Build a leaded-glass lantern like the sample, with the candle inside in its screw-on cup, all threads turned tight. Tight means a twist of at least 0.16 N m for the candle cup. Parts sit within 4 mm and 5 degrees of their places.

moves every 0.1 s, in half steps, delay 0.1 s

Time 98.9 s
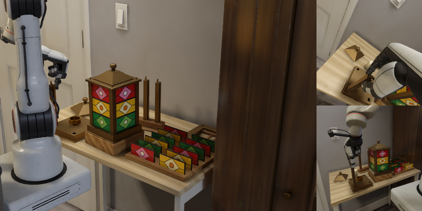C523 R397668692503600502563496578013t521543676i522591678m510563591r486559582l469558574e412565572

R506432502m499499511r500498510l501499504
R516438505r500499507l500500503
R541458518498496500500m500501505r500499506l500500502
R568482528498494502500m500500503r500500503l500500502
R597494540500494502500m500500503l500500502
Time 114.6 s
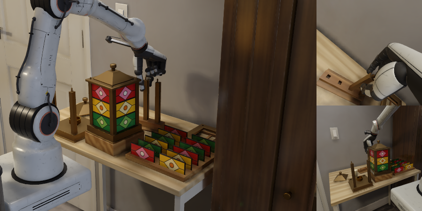C523 R489673710501600501549499587018t522538677i521595678m509561605r486557593l470556585e424569598

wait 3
Rt500505500i500495500
Rt500511500i501489500
Rt500512500i501488500
Rt500501499i500498499
Rt500506498i500494498m500501498r500500498l500500498
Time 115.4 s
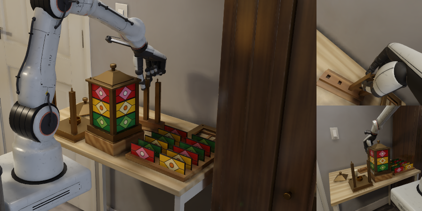C523 R489673710501600501549499587004t522548677i522585678m509561605r486557593l470556585e424569598

Rt501512496i502489496m500499495r500500496l500500496
Rt501516496i502485496m500499495r500500496l501500496
Rm500500495r500500496l501501496
R500490498m500500495r500500496l501501496
R500476498r500501496
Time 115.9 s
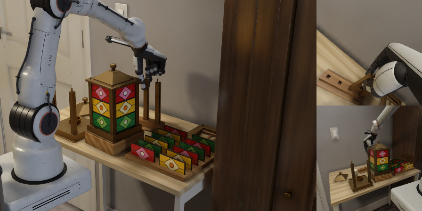C523 R489673710501600501549499587002t521549676i522583677m509562599r486557588l470556579e424569598

R500462498m500500496r500501496l500501497
R500456496m500500496r500501496l500501497
R496462496500506500500
R488476497500516500500m500500496r499501497l500501497
R478486497500524500500
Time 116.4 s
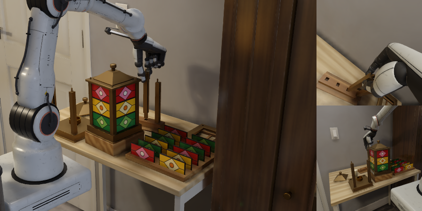C523 R488664710501600501554498584002t521550676i522583677m510562593r486558582l470558575e422568595

R472488498498532500500m500501497r499502498l500501498
R470486498498536500500
R466484498500542500500m500502498r500502498l500501499
R464482498500548500500
R460480498498554498500
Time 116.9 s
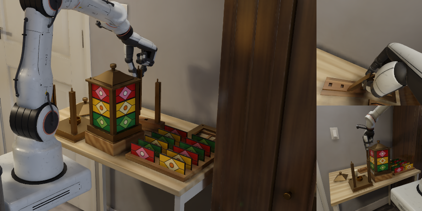C523 R480661710501600501581499559003t521550676i522583677m510564589r486560580l469560572e417567593

R452476497498562498500
R448476497498568500500
R446478497498572500500
R448486495496572500500
R448490493496570500500
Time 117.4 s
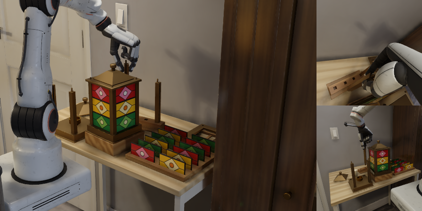C523 R467655709503600501600497499003t521550676i522583677m510564589r486560579l469560572e415569603

R449496491496572502500
R453502489496572502500
R455508487496570502500
R457512484498570502500
R457514484498570504500
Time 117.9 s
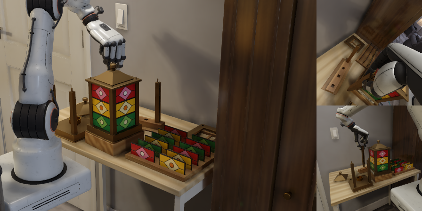C523 R454655706504600499578497437003t521550676i522583677m510564589r486560579l469560572e414577621

R459514484496572504500
R461514480496572504500
R464516474498572504500
R468514470498572504500
R472512470498572504500
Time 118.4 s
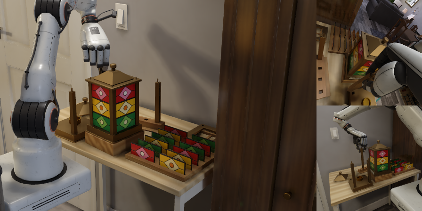C523 R444659701502600497521497402003t521550676i522583677m510564589r486560579l469560572e417584632

R474512471498572504500
R476510473498570504500
R481506479500570504500
R487498491500566504500
R492492498500558506500
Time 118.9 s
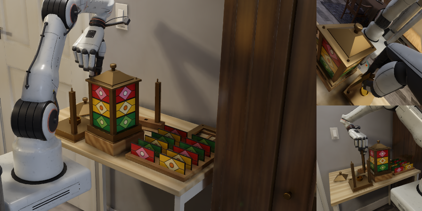C523 R439660696500600496458496410003t521550676i522583677m510564589r486560579l469560572e424585631

R496490502500542504500
R498496502502526504500
R498510500502512504500
R498520498502504502500
R500522498
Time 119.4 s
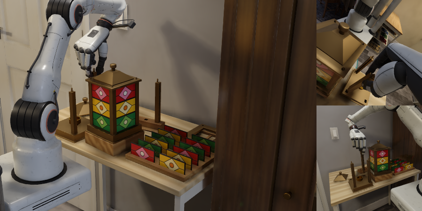C523 R438662697497600496438495422003t521550676i522583677m510564589r486560579l469560572e427585631

R500516498
R500508496
hold
hold
Rt502514496r500501500
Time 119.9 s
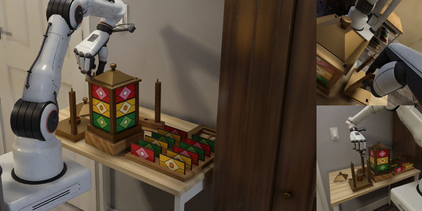C523 R438665697497600497438496421003t521550676i522583677m510564589r486560579l469560572e427585631

hold
hold
R502496496
hold
hold
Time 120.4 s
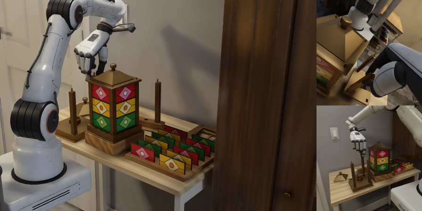C523 R438665697497600497438496421003t522550676i522583678m510564589r486561579l469560572e427585630

hold
R500500498
R500504498500502500500
R500504498
R500502498500502502500
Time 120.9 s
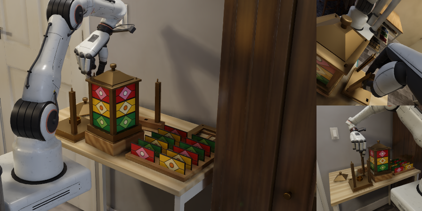C523 R438666697497600497438496422003t522550676i522583678m510564589r486561579l469560572e427585631

R500502498
R500504496
R498504496
R498504496
R500508496
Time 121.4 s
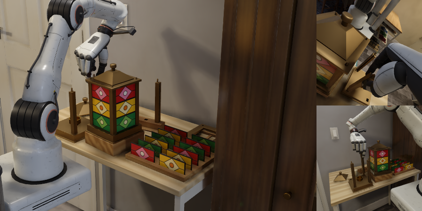C523 R438667697496600497437495422003t522550676i522583678m510564589r486561579l469560572e427586631

R502508496
R502504498
hold
hold
hold
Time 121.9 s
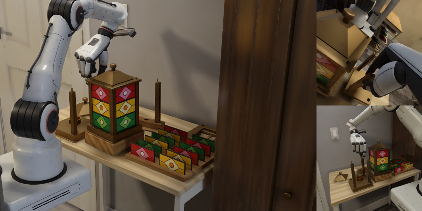C523 R438669697496600497437495422003t522550676i522583678m510564589r486561579l469560572e427586631

hold
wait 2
R500506496
R500514496
R500516498
R500514498
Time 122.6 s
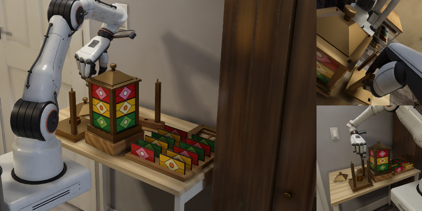C523 R438672697496600497437495422003t522550676i522583678m510564589r486561579l469560572e427586632

hold
R500500496
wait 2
R500498498t502510497i502490497
Rt501503499i501496499
Rt500499500i500501500
R500496496i499501500
R500484496t499499500i499502500
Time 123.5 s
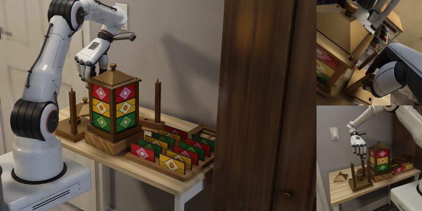C523 R438673697496600497437495422005t522548676i523585678m510564589r486561579l469560572e427586632

R502468496t500498500i500502500
R506450494t500494500i500506500m500499502r500499502l500499502
R508442492t500491500i499508500m499501505r500500505
R511454487m499498509r500498505l501497507
R513474485m500499505r500497509l502496506
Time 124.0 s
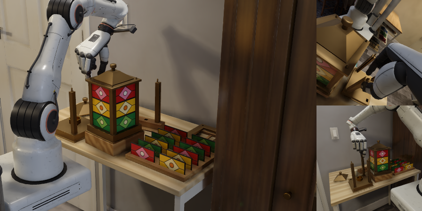C523 R439662696496600497437496422016t522541676i522592678m509564593r486560583l468559574e427584629

R509488487i500501500m500498509l501498507
Rm500500508r499501505l501499505
Rr500500503l500501504
Rr500500503l501500503
Rr500499502
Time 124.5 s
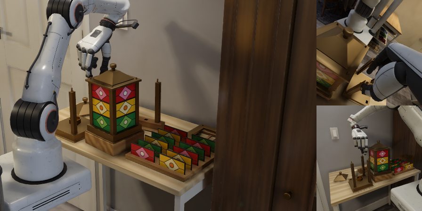C523 R441660695496600497437495422019t521538676i522595678m509562604r486558592l469556583e427584628

Rt500494502i500508502m499500507
Rt499478504i502525504m498502528
Rt500465502i505540501m497531559
Rt500456497i506536498m498577563
Rt501466495i505525496m501574541
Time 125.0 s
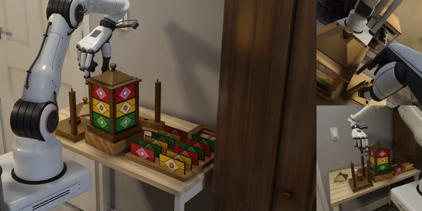C523 R441660695496600497437495422070t521511680i525628681m507576652r486558593l470555585e427584628

Ri507515497m503552513
Ri506508498m503523500
hold
hold
Rm500501500
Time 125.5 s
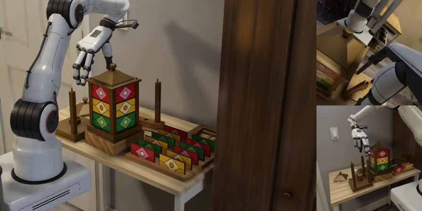C523 R440660695496600497437495422136t522484675i533645678m509649678r486558593l470555585e427584628

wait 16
R500496496t500503501i500502499m500499500
R495494490t500512501i500497499m500493500
R489490483500498500500t500517501i500492499m500488500
R480484471500494500500t500514500i500492499m500488500
R472478462500490500500t499512500i501491499m500488500
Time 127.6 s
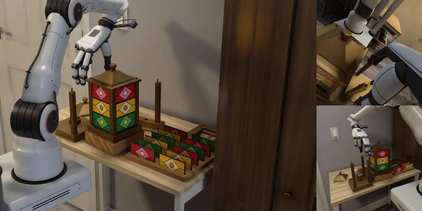C523 R438658692496600497439495421116t522500676i533636678m509638678r486558593l470555585e426581625

R463472450500488500500t499513500i500488500m500488500
R460468440498488500500t500515500i500487500m500488500
R462466430498486500500t500513500i500487500m500488500
R469466424498482500500t500511500i500488500m500488500
R485468417498482500500t500510500i500488500m500488500
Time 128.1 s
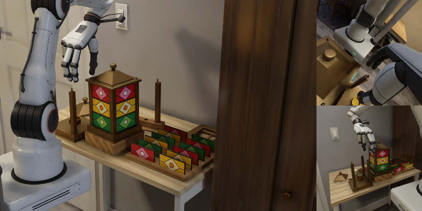C523 R429650676497600497450496413078t521519676i534617678m509619678r486558593l470555585e418572609

R501472412496482500500t500509500i500488500m500488500
R517476413496484500500t500508500i500488500m500488500
R527482414496484500500t500508500i500488500m500488500
R535488414496482500500t500508500i500488500m500488500
R541494417496482500500t500509500i500488500m500488500
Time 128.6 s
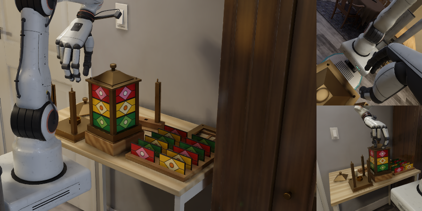C523 R433644653498600497465497406045t521532676i533598678m509600678r486558593l470555585e414566589

R545500419496484500500t500509500i500488500m500488500
R549506419494484500500t500509500i500488500m500488500
R551510421494482498500t500510500i500495500m500494500
R552512425496482498500t500510500i500496500m500495500
R554518429496486498500t500500499m500499500
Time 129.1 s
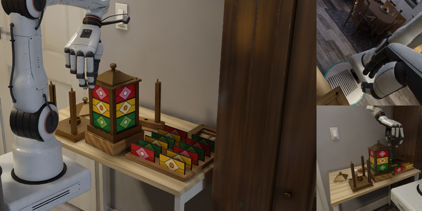C523 R446646632498600496481496402017t521547677i534584678m509585678r486558593l470555585e409565574

R556526435496488498500t501504499i499494499m500495499r500500498l500500498
R555530449496492498500t500503500i500499500m500498500r500500501l501500500
R552532463498496498500t500505499i500498499m500498499r500499500l500500499
R551534477t500498501i501502501m500500501r500500502l500500501
R549536487498502498500t500499500i500501500m500499500
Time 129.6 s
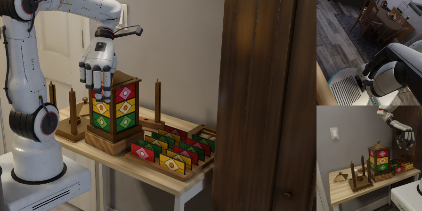C523 R460654620498600495487495401009t521551676i534580678m509582677r486557593l470555584e407565572

R550540501498508498500t500505499i499498499m500497499r500500498l501500499
R551546513498516498500t500501501i500501500m500501500r500499500l501500500
R553554521498520498500t500501500i500499500m500499500r500500499
R556560525500522498500t501505498i500497499m500498499r500501497l500501498
R560562529502524498500t500499500i500501500m500501500r500500501l500500501
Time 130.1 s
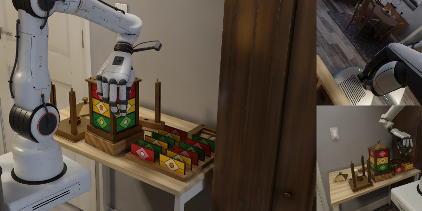C523 R474668623497600493473492404006t522553676i533580677m509580677r486557592l470556584e419566588

R560562529502526498500t500498501l500500501
R558562529502526498500
R558562527502524498500
R558560527502524498500
R554556525502522498500
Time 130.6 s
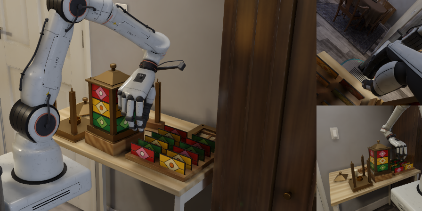C523 R490685631496600493451492413010t521551677i533582678m509582677r486557594l470555585e439574604

R547550521502518498500
R539542518504516498500
R529530512504512498500
R521522509502508498500
R510514505502504498500
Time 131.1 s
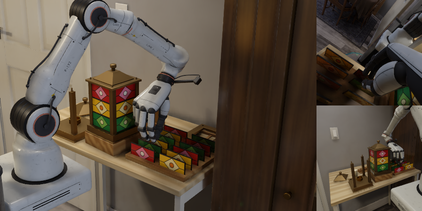C523 R499696636495600494440492421010t521551677i533582678m509582677r486557594l470556585e451583611

R502508502502502500500
R500502498
hold
hold
hold
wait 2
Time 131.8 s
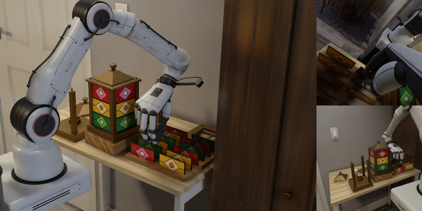C523 R500697636495600494439493421010t521551677i533582678m509582677r486557594l470556585e451583611

R498498500
hold
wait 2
R498512498
R498526498502502498500
R498530496
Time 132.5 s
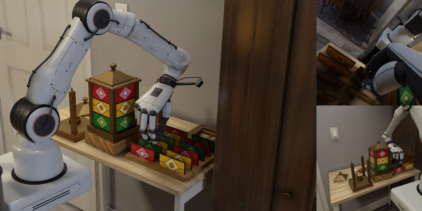C523 R500699637495600495439493421010t521551677i533582678m509582677r486557594l470556585e452584612

R500524496500500500500
R500512498
hold
R498498498
hold
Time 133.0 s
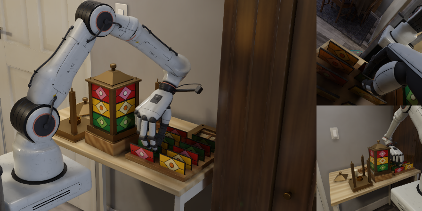C523 R500704637495600495438493421010t521551677i533582678m509582677r486557594l470556585e453585613

Rt500503500i500498500m500498500
Rt500505500i500496500m500496500
Rt500505500m500496500
Rt500505500i500496500m500496500
Rt500499500i500496500m500495500
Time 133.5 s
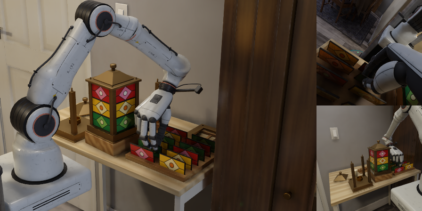C523 R500704636495600495438493421002t522555677i534578678m509578678r486557594l470556585e453585613

Rt500503499i500499500m500499500
Rt501511496i499497498m499497498r500501497l501500497
Rt502519493i498495497m499495496r500500496l501501496
R498498498t502519493i498493497m499493496r500500496
R498490498i498492497m500492496r500500496l501501496
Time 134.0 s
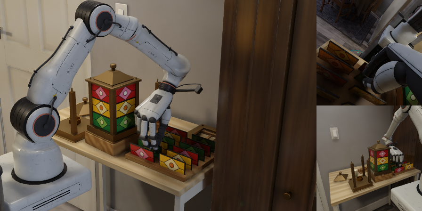C523 R500704636495600495438493421000t522557676i533578677m509578677r486557590l470556581e453585613

R500478498t502516494r500500496
R500468498r500500496l501501497
R500460500i499492497r500501496l500501497
R498446500500498500500
R494432500500494500500r500501496l500501497
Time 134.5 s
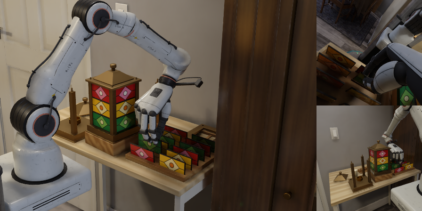C523 R500695637496600495439493421000t522557676i533578677m509578677r486558584l470558576e450582610

R486426505500480500500
R479422511500466500500r499501497l500501497
R469410518498452500500
R463394520498440500500r499502498
R459386520498434500500
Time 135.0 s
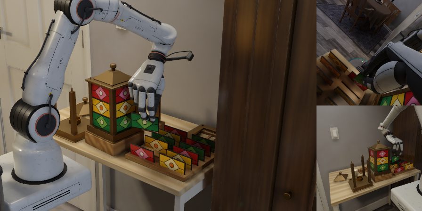C523 R494671640498600495471494405000t522557676i534577677m509578677r486559581l469559573e435573604

R459382518498432500500
R457380521498432500500r500502499
R455380521498432500500
R451388523498430500500
R447396525498430500500
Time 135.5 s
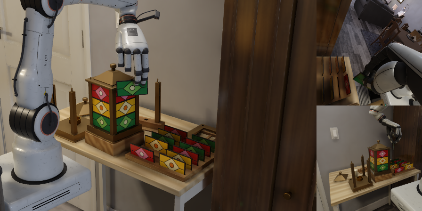C523 R483642645501600495528494404000t522557676i534578677m509578677r486561580l469559573e419567592

R442406527498430500500
R434414532500428500500
R428426536500428500500
R424438537500428500500
R418450541500428500500
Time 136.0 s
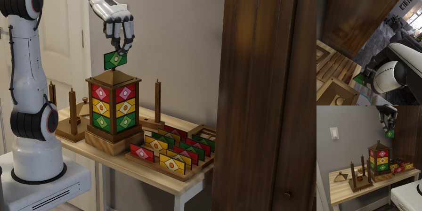C523 R464618655506600496585493448000t522557676i534577677m509578677r486561580l469559573e409565570

R412460543502430502500
R405472548502430502500
R401480550502428502500
R395490552502428504500
R391496554502428504500
